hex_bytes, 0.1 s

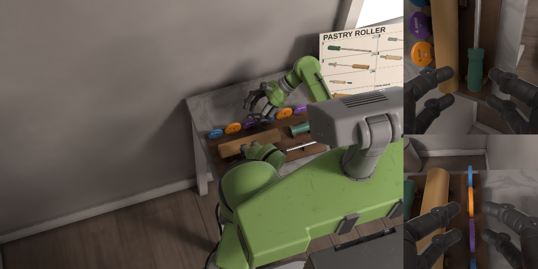R 127 1591 1003, -69 70 -21, -29 0 96, 23, tips 18 -19 146, 18 20 147, -18 20 147, -18 -20 147. L 115 1588 813, -15 88 45, 27 48 -84, 39, tips 18 28 146, 18 -28 147, -18 -28 147, -18 28 147. Base. Camera 1710, -3 87 50, 100 3 0

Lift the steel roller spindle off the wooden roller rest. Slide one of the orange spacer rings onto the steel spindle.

7C380387680B7EA7F1D0480080080080080080080080080080080080080682787D800800800B00800800800800800800800800800800800800800800800
